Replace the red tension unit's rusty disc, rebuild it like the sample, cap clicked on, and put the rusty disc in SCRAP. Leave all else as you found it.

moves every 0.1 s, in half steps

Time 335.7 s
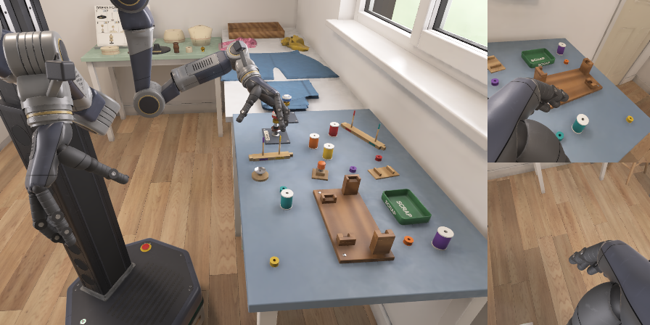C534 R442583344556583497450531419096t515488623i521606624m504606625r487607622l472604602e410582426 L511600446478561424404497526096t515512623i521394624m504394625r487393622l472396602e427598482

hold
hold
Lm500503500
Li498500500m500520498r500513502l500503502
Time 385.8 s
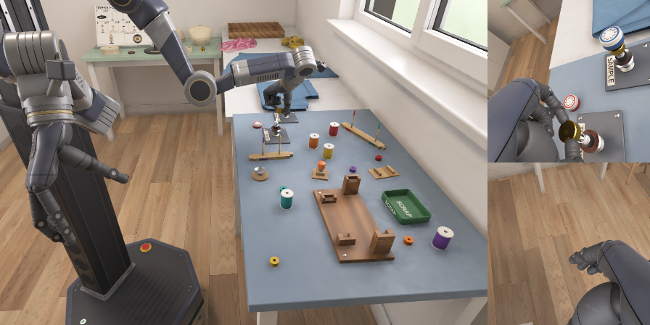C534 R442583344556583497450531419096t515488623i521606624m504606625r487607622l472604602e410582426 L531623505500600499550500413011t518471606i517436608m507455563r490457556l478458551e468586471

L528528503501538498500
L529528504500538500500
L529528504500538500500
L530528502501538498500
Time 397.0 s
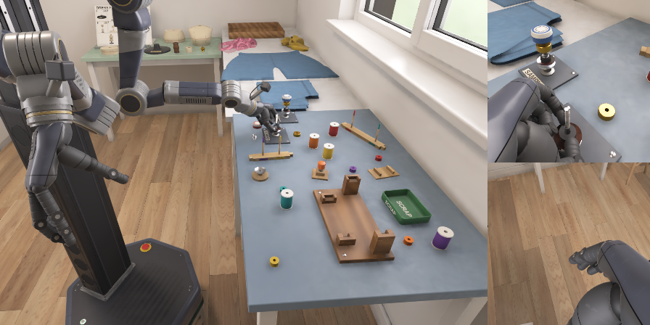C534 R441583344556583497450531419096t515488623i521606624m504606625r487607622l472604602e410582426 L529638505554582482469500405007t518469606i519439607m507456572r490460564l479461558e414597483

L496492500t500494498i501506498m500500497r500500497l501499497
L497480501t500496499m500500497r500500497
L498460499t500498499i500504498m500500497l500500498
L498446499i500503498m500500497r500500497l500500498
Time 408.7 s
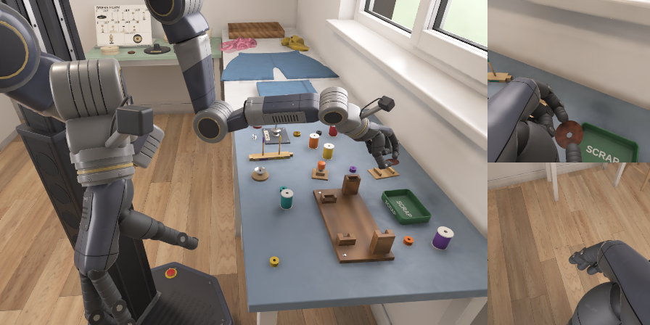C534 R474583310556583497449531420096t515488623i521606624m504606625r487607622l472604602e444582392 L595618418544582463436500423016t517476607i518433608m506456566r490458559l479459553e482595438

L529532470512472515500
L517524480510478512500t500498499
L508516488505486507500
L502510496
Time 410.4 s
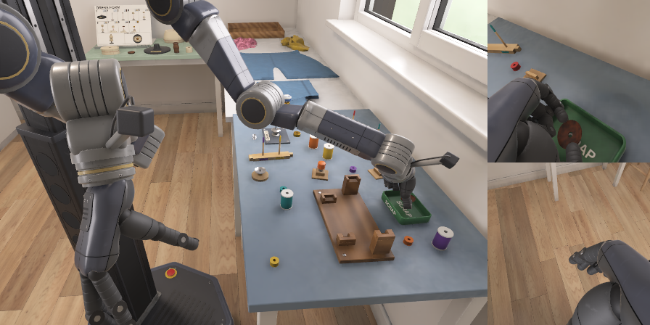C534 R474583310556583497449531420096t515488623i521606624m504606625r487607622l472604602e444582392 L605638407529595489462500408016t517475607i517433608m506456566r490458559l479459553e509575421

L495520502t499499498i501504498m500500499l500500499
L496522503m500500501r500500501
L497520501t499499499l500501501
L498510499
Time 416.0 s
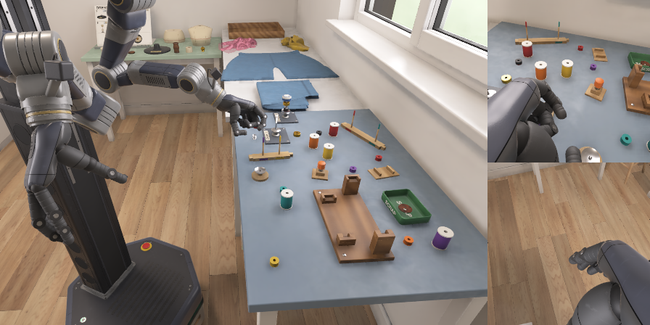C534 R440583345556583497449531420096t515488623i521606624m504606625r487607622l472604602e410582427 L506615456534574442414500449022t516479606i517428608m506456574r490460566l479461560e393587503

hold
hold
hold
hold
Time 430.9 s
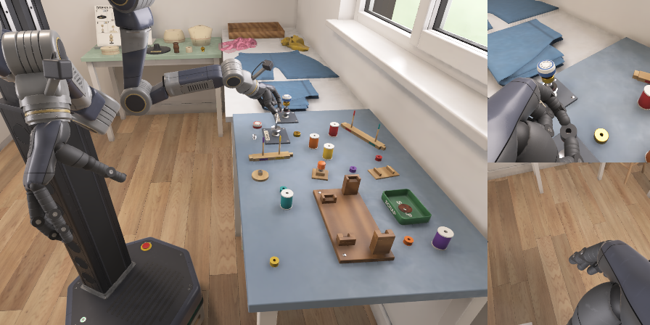C534 R440583345556583497449531420096t515488623i521606624m504606625r487607622l472604602e410582427 L529622507555582482469500405007t518469606i518439608m506455563r490457556l478458551e415598485

L467506499
L485508499
hold
hold
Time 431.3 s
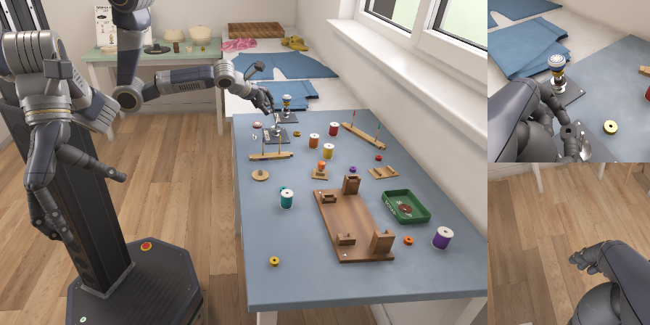C534 R440583345556583497449531420096t515488623i521606624m504606625r487607622l472604602e410582427 L525623507554582482469500405007t517469606i518439608m506455562r490457556l478458551e411597487

L497498501
hold
hold
L514500494
L531502489
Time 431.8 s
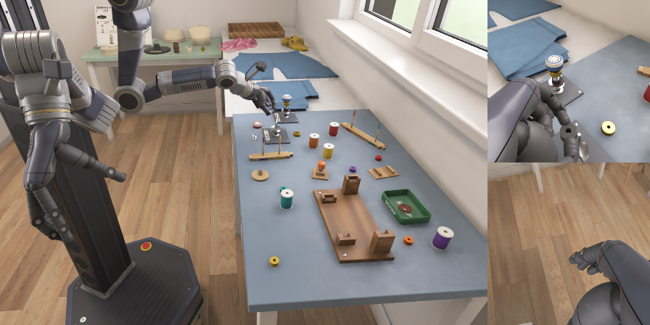C534 R440583345556583497449531420096t515488623i521606624m504606625r487607622l472604602e410582427 L527623506554582482469500405007t517469606i518439608m506455562r490457556l478458551e412597486

L522502491
L505502498
L497504501
L496504500
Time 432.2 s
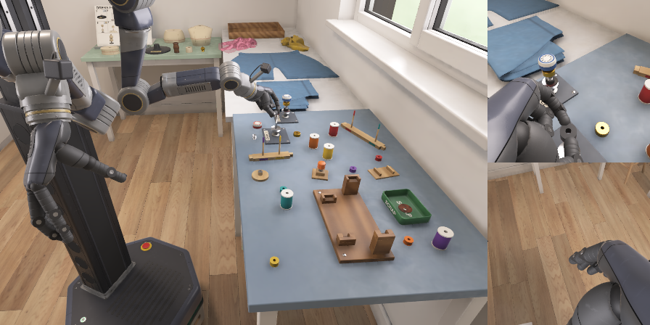C534 R440583345556583497449531420096t515488623i521606624m504606625r487607622l472604602e410582427 L529624506554582482469500405007t517469606i518439608m506455562r490457556l478458551e415597485

L496504498
L498506499
hold
hold
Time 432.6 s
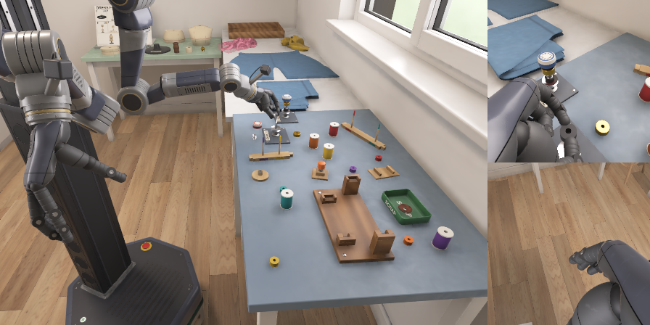C534 R440583345556583497449531420096t515488623i521606624m504606625r487607622l472604602e410582427 L529625505554582482469500405007t517469606i518439608m506455562r490457556l478458551e415597485

hold
L498510499
L498524499
L498536499
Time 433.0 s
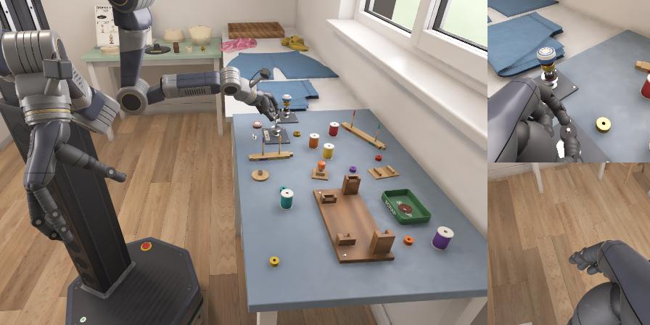C534 R440583345556583497449531420096t515488623i521606624m504606625r487607622l472604602e410582427 L529629505554582482469500405007t517469606i518439608m506455562r490457556l478458551e414597486

L497542501
L497538501
L497530501
L498520499
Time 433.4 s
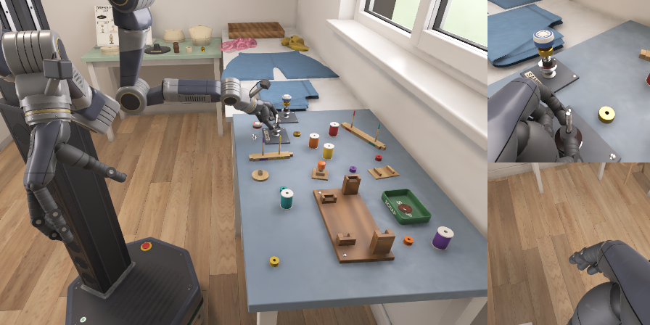C534 R440583345556583497449531420096t515488623i521606624m504606625r487607622l472604602e410582427 L529637506554582482469500405007t517469606i518439608m506455562r490457556l478458551e414597486

L498514499
hold
L497500501
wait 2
Lt500498499i501504498
L498500499t500499500i500501500
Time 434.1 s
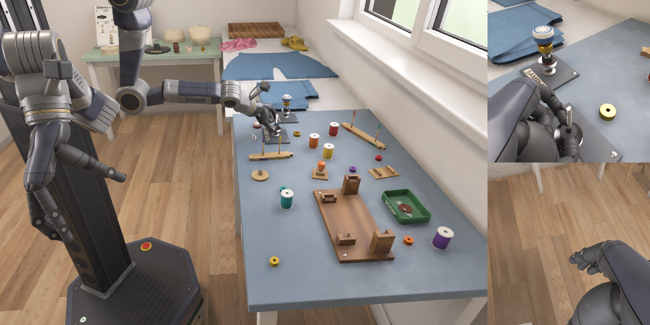C534 R440583345556583497449531420096t515488623i521606624m504606625r487607622l472604602e410582427 L529638505554582482469500405007t518469606i518439608m506455562r490457556l478458551e413597486

L498500499500498500500t500502500i500498500
L497498501t500503500i500497500
L489488503t500505501i500496500
L479474505t499508500i499491500m500501503r500501502l500501501
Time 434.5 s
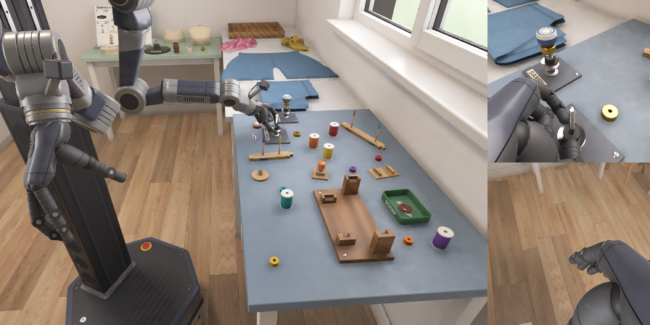C534 R440583345556583497449531420096t515488623i521606624m504606625r487607622l472604602e410582427 L527637506554582483470500405013t518473607i518435608m506455562r490457556l478458551e413597486

L474466507t498511501i498487499m500501506r500500504l501502505
L468466506t498509501i498490499r500501504l500501504
L454478501t499505500m500500506r500503504l501502504e456486525
L438496493t500501499m500500505r500503504l500501504
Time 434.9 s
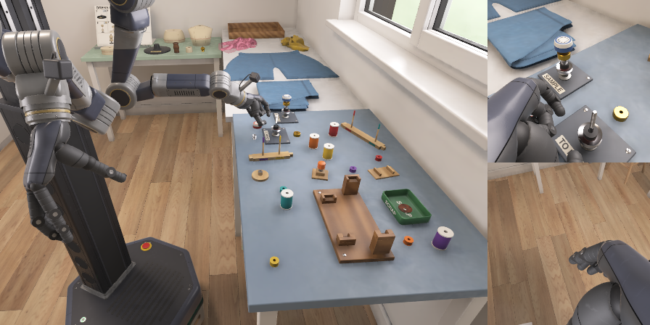C534 R440583345556583497449531420096t515488623i521606624m504606625r487607622l472604602e410582427 L519631507554582483470500405029t516483607i516423607m506456570r490459561l479461556e406595489

L424514486499502497500m500501505r500501505l501500504
L420526481
L436528485499500497500r500500502
L460524491r500500501l500500501
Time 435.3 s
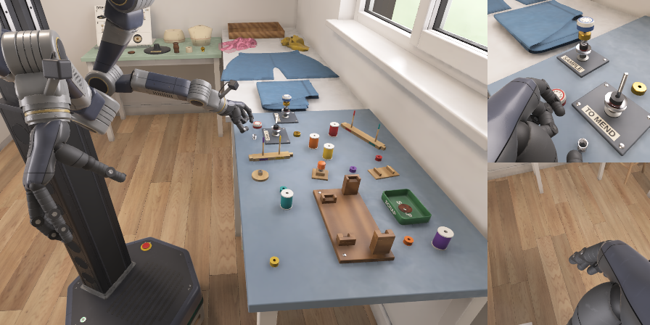C534 R440583345556583497449531420096t515488623i521606624m504606625r487607622l472604602e410582427 L504636503556581482470500405028t516483607i516423607m506457574r490460566l479461559e391588495

L482514495
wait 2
L498500499
hold
L500500500t501495500i501504500
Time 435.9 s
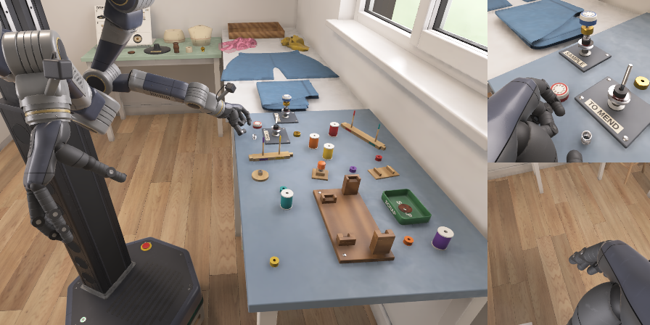C534 R440583345556583497449531420096t515488623i521606624m504606625r487607622l472604602e410582427 L503638503556581482469500405028t516483607i516423607m506457574r490460566l479461560e389587496

L507506499t501488500i501512501
L515514497i501512500
L522524493t501492500i501505500
L524530492t500501500i500501499
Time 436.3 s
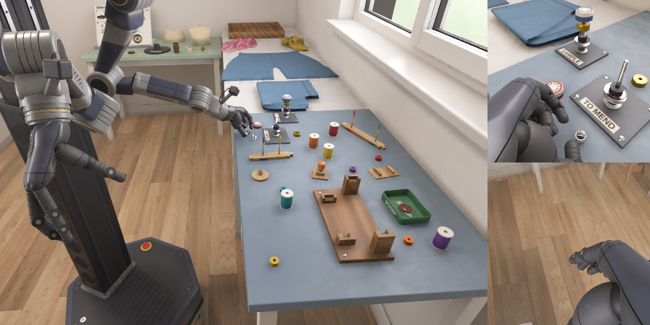C534 R440583345556583497449531420096t515488623i521606624m504606625r487607622l472604602e410582427 L506641502556581482469500405011t517471607i517434608m506457574r490460566l479461560e392589494

L519528494t500504499i501504499m500500499r500500499l500500499
L511522497t500501499i500503500m500500501r500500501l501500500
L504512497t500497500r500500501
hold
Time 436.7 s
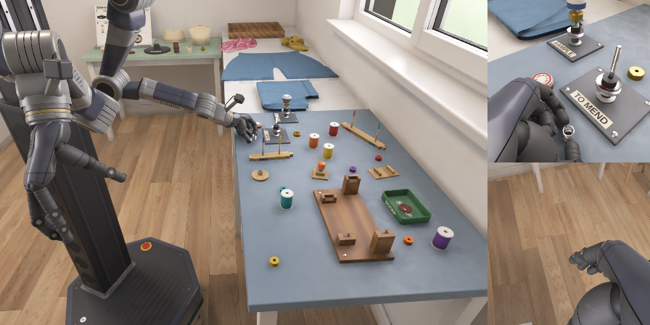C534 R440583345556583497449531420096t515488623i521606624m504606625r487607622l472604602e410582427 L510646501556581482469500405010t517472606i518437608m506457574r490460566l479461560e396591493

Lt500499499i500502499m500499499r500500499
Lt500499500i500499500m500499500
Lt500499499i500502499m500500499l500500499
Lt500496500i500504500m500500501l499500500
Lt500496500
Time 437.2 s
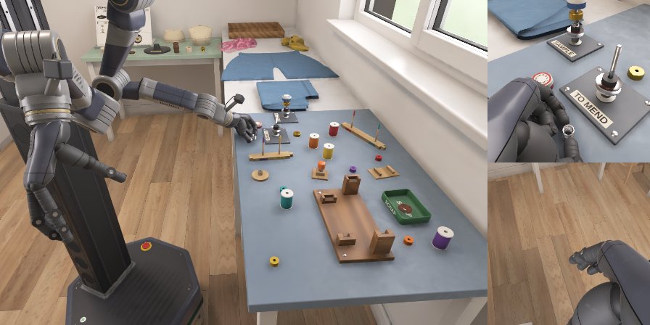C534 R440583345556583497449531420096t515488623i521606624m504606625r487607622l472604602e410582427 L510646501556581482469500405007t517469606i518438607m506457574r490460566l479461559e396591493

Lt500496501i500504501r500500501
Lt500498500
Lt500500499i500502499m500500499r500500499l501500500
Lt501498498i501504497m500500497r500500497l501500497
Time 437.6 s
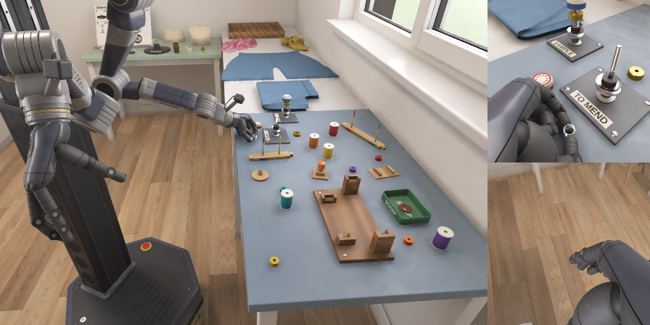C534 R440583345556583497449531420096t515488623i521606624m504606625r487607622l472604602e410582427 L510646501556581482469500405003t517467606i518441608m506457574r490460566l478461560e396591493

hold
Lt501495498i501505498m500500497r500500497
L498490499m500500497r500500497l501499498
L500478500m500500497r500500497l501499498
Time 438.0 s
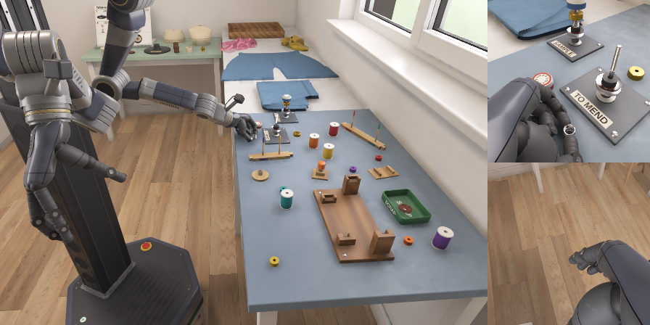C534 R440583345556583497449531420096t515488623i521606624m504606625r487607622l472604602e410582427 L510645501556581482469500405003t518467606i518442608m506456570r490460562l479460556e396591493

L505468503t500495498i501505498m500500497r500500497l500500498
L515458506m500500497r500500497l500500498
L532440512m500500497l500500498
L545428517m500500497r500499498l500499498
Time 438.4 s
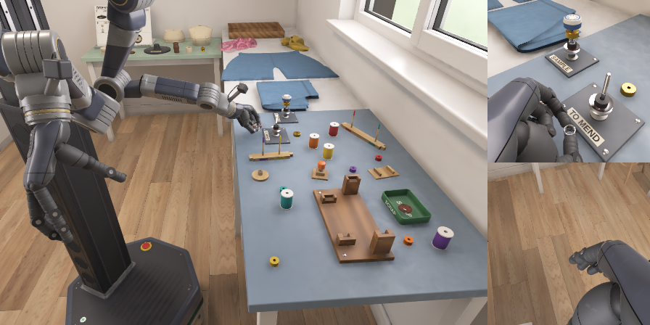C534 R440583345556583497449531420096t515488623i521606624m504606625r487607622l472604602e410582427 L514636503556581482469500405002t517466606i519442608m507456566r490460559l479460553e398592492

L549428518
L545438517m500499498r500499498l500499498
L534460513
L520480508
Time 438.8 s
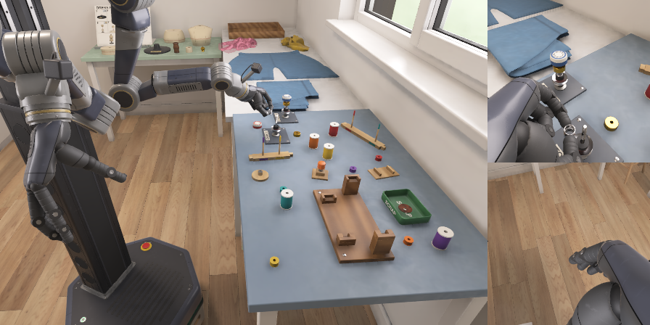C534 R440583345556583497449531420096t515488623i521606624m504606625r487607622l472604602e410582427 L524623506556581482469500405003t517466606i519442608m507456564r491459557l478459551e409596488

L507492504m500499499r499498499
hold
L498498499
hold
L501498498
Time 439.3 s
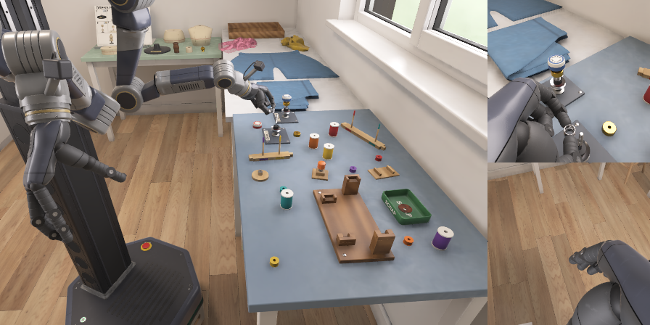C534 R440583345556583497449531420096t515488623i521606624m504606625r487607622l472604602e410582427 L525622507556581482469500405003t517466606i519442608m506455563r490457556l478459551e410596487

L513500496
L522502491
L517502493
L504502497
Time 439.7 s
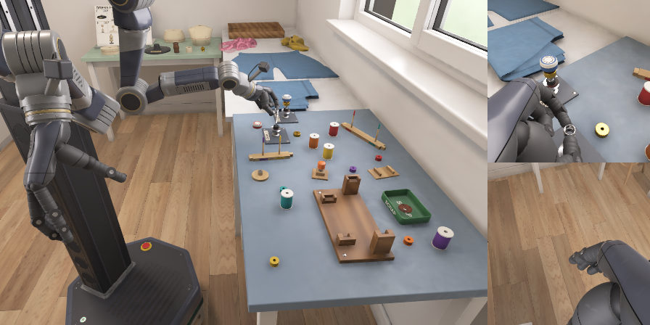C534 R440583345556583497449531420096t515488623i521606624m504606625r487607622l472604602e410582427 L529623505556581482469500405003t517466606i519442608m506455563r490457556l478459551e414597486

L497504501
L497504501
L498506499
L498506499
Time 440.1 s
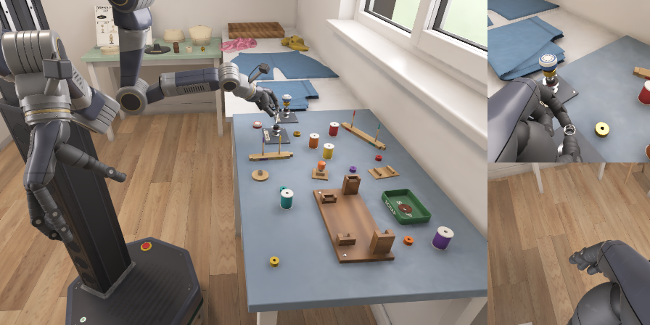C534 R440583345556583497449531420096t515488623i521606624m504606625r487607622l472604602e410582427 L529624506556581482469500405003t517466606i519442608m506455563r490457556l478459551e414597486

hold
hold
hold
L497514501
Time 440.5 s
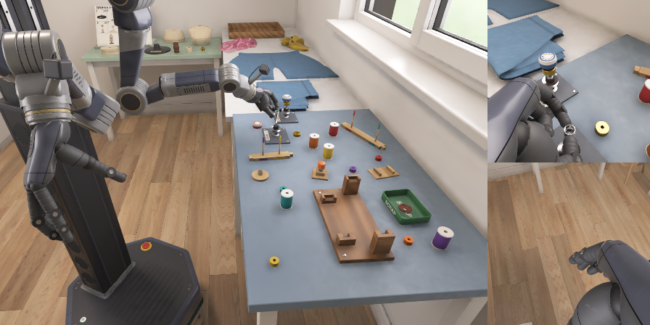C534 R440583345556583497449531420096t515488623i521606624m504606625r487607622l472604602e410582427 L529625506556581482469500405003t517466606i519442608m506455563r490457556l478459551e414597486

L497530501
L498538499
L498538499
L498528499
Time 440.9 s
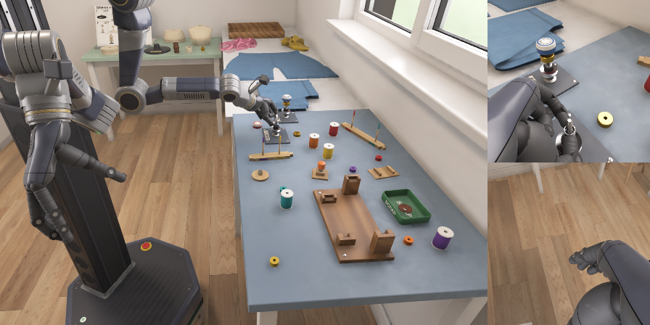C534 R440583345556583497449531420096t515488623i521606624m504606625r487607622l472604602e410582427 L529634506556581482469500405003t517466606i519442608m506455563r490457556l478459551e413597486

L497518501
L498508499
hold
hold
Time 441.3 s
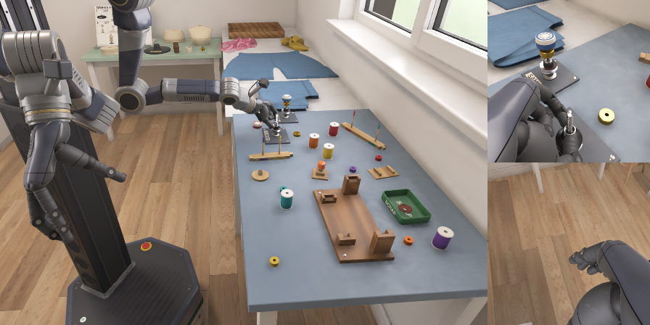C534 R440583345556583497449531420096t515488623i521606624m504606625r487607622l472604602e410582427 L529635506556581482469500405003t517466606i519442608m506455563r490457556l478459551e413597486

hold
Lt500498499i500503499
Lt500499500i500501500
Lt500502500i500498500
L496496500t500503500i500497500
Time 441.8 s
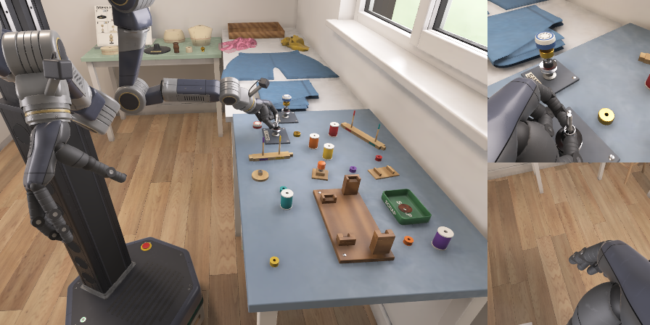C534 R440583345556583497449531420096t515488623i521606624m504606625r487607622l472604602e410582427 L529635505556581482469500405005t517468606i518440608m506455563r490457556l478459551e413597486

L489488503500498500500t500504500i500496500
L481476506t500507501i499492500m500501503r500501502l500501501
L477470506t499513502i498485500m500501506r500503503l501503503
L477472506t498511501i498487499r500502506l501502505
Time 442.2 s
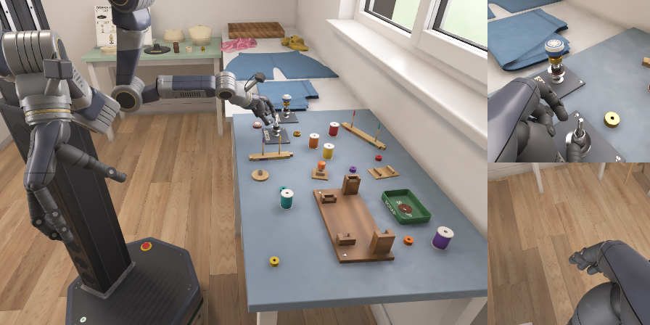C534 R440583345556583497449531420096t515488623i521606624m504606625r487607622l472604602e410582427 L525630507556581483470500405022t517479608i517428608m506456567r490460558l479461553e410596487

L488480505502500505500t498507500m500500506r500501504
L500490504503500511500t499502499m500501505r500500503
L517498502506500519500m500501505r500500502l500500502
L529504501510502525500t501500499r500500502
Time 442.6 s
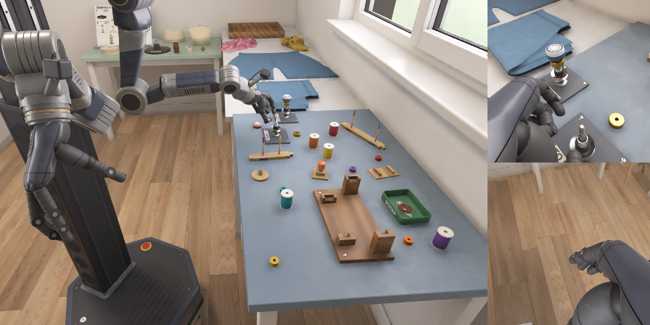C534 R440583345556583497449531420096t515488623i521606624m504606625r487607622l472604602e410582427 L526629508547587485470500405027t516482607i516423607m506457573r490460563l478461557e414597486

L540508500511502531500r500500502l500500502
L546512501511500535500r500500502
L551514501511500535500r500500502l501500502
L551516501511500535500r500500502
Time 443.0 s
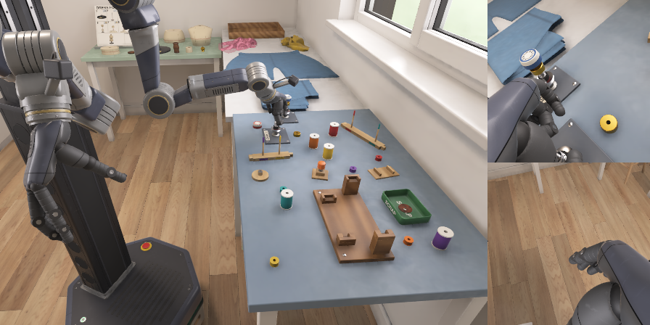C534 R440583345556583497449531420096t515488623i521606624m504606625r487607622l472604602e410582427 L536633508522597493469500405027t517482606i516423607m506457574r490460565l479461559e436598478

L546518501510500532500
L540516500509500530500e586474472
L527514500509500522500
L515510497506500514500
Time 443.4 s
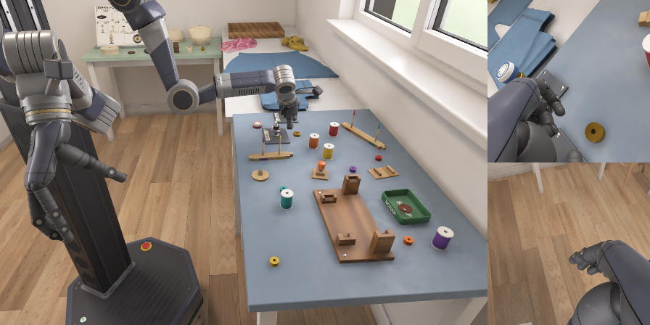C534 R440583345556583497449531420096t515488623i521606624m504606625r487607622l472604602e410582427 L543637509502600499469500405027t517482606i516423607m506457574r490460566l479461560e455593473

L504506500503500508500
L498500499
hold
hold
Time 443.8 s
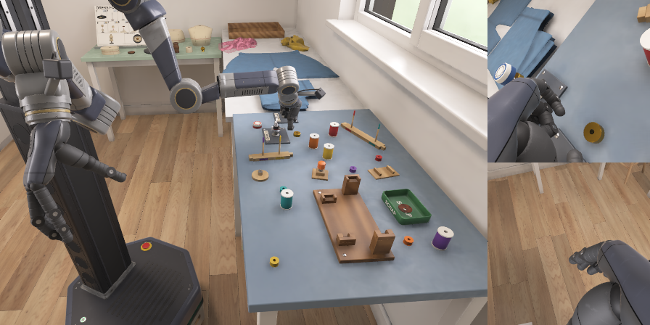C534 R440583345556583497449531420096t515488623i521606624m504606625r487607622l472604602e410582427 L544638509500600500469499405027t517482606i516423607m506457574r490460566l479461560e457592472

L504508497t500496500i500504500
L509518496t500495500i500505500
L513528496
L513534496i500504500
